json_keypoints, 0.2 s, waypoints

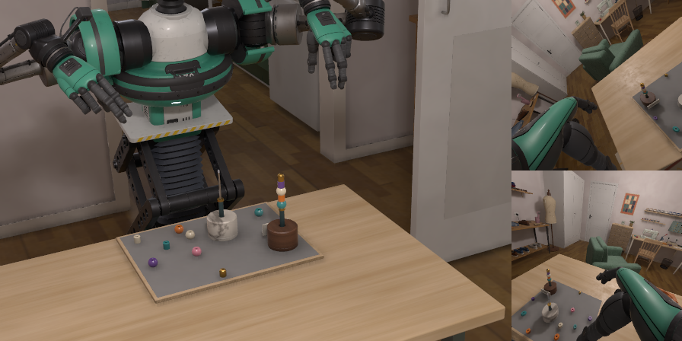R 485 -268 311, 13 49 -86, 98 6 18, 96, tips 15 -12 123, 23 106 124, 6 106 125, -10 40 66, -21 39 60. L 507 186 312, 0 0 -100, -100 0 0, 96, tips 15 12 123, 23 -106 124, 6 -106 125, -10 -40 66, -21 -39 60. Base. Camera 2057 -626 884, -84 35 -41, 40 91 -4
{"right": {"points": [469.8, -326.5, 414.8, 428.2, -271.4, 300.8, 542.2, -264.8, 321.5], "thumb": [15.1, -12.3, 123.0], "index": [23.2, 105.5, 124.3], "middle": [6.1, 106.3, 125.3], "ring": [-9.7, 39.8, 66.0], "little": [-21.2, 38.8, 60.0]}, "left": {"points": [507.6, 185.7, 432.0, 449.3, 185.8, 312.2, 565.3, 185.8, 311.9], "thumb": [15.2, 12.3, 123.0], "index": [23.2, -105.5, 124.3], "middle": [6.2, -106.2, 125.3], "ring": [-10.1, -40.0, 65.9], "little": [-21.5, -38.9, 59.5]}, "base": [0.0, 0.0, 0.000]}

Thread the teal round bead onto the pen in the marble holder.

{"right": {"points": [493.3, -285.6, 398.9, 445.1, -231.5, 287.1, 557.7, -212.8, 307.7], "thumb": [14.9, -12.0, 123.1], "index": [23.1, 105.6, 124.2], "middle": [6.2, 106.3, 125.3], "ring": [-9.8, 39.8, 66.2], "little": [-20.8, 38.7, 60.7]}, "left": {"points": [508.2, 186.2, 433.8, 450.2, 186.1, 313.8, 566.2, 186.1, 313.7], "thumb": [15.1, 12.0, 123.1], "index": [22.6, -105.7, 124.2], "ring": [-10.2, -40.1, 65.9], "little": [-20.6, -38.9, 60.0]}, "base": [0.1, 0.0, 0.000]}
